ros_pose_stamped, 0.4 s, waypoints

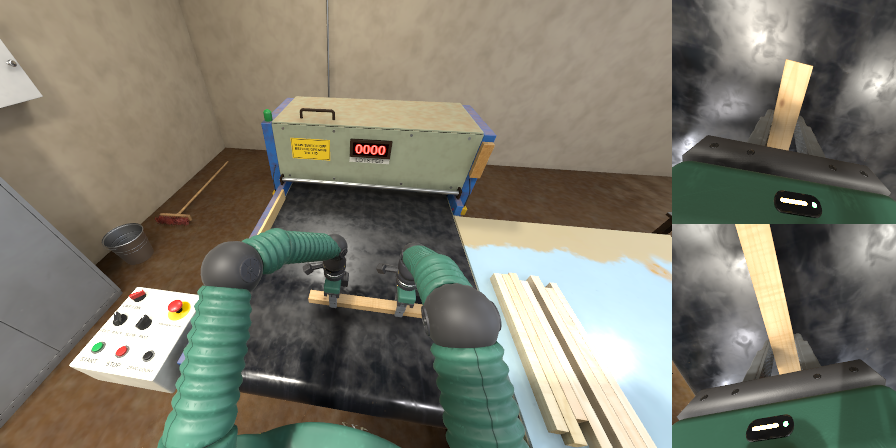R 567 -101 170, -1 -1 -100, 100 6 -1, 36. L 554 118 170, -1 1 -100, 100 6 -1, 36. Base. Head 12 42. Camera 118 18 922, 73 15 -67, 21 -98 0
right_pose: {position: {x: 0.5669, y: -0.1009, z: 0.1699}, orientation: {x: -0.685, y: -0.728, z: 0.005, w: 0.000}}
right_gripper: {position: 0.0355}
left_pose: {position: {x: 0.5538, y: 0.1178, z: 0.1700}, orientation: {x: -0.684, y: -0.729, z: 0.001, w: 0.005}}
left_gripper: {position: 0.0355}
base: {forward: 0.0000, left: 0.0000, turn_left: 0.000}
head: {pan: 0.210, tilt: 0.731}

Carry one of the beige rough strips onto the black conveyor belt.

right_pose: {position: {x: 0.5722, y: -0.1002, z: 0.1341}, orientation: {x: -0.685, y: -0.729, z: 0.000, w: -0.003}}
right_gripper: {position: 0.0000}
left_pose: {position: {x: 0.5577, y: 0.1183, z: 0.1342}, orientation: {x: -0.682, y: -0.731, z: 0.001, w: 0.001}}
left_gripper: {position: 0.0256}
base: {forward: 0.0002, left: -0.0001, turn_left: 0.000}
